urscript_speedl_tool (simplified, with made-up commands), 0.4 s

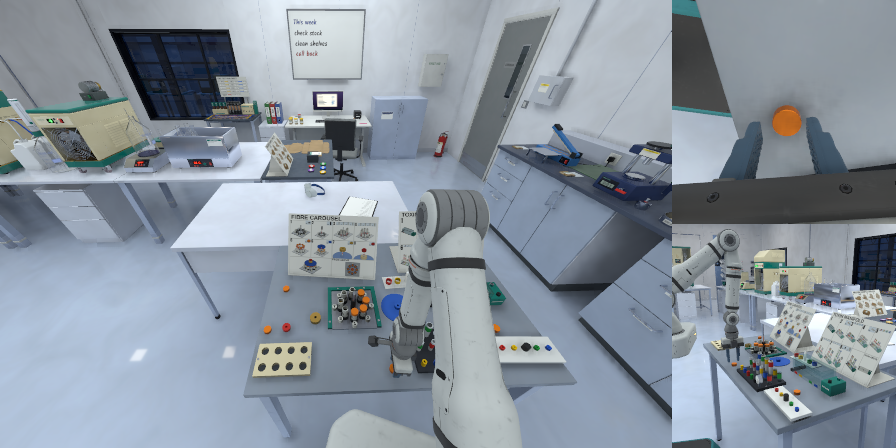R 195 820 310, 0 100 0, 5 0 100, 40. Base. Camera 857, 0 60 80, 100 0 0

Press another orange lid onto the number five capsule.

speedl(in_tool([-0.002, 0.006, 0.024, 0.00, 0.00, 0.00]), a=5)
rq_move(163)
set_base([0.000, 0.000, 0.000])
